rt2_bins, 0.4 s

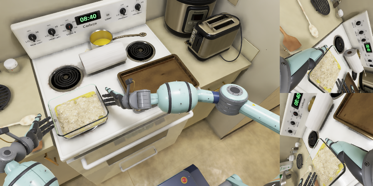R 663 291 126, 26 95 -16, 62 -30 -73, 18, tips 56 104 75, 25 136 105, 1 138 116, -19 134 108. L 663 464 125, 23 -96 -17, -62 -28 73, 17, tips 55 -104 74, 25 -136 104, 2 -136 117, -18 -143 99. Camera 230 329 821, 48 -27 -84, -46 -89 2

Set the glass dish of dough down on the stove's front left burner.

0 125 116 148 118 128 118 191 128 128 128 129 130 126 131 141 119 129 136 120 125 140 148 138 129 138 195 128 128 128 129 124 124 129 115 120 128 128 128
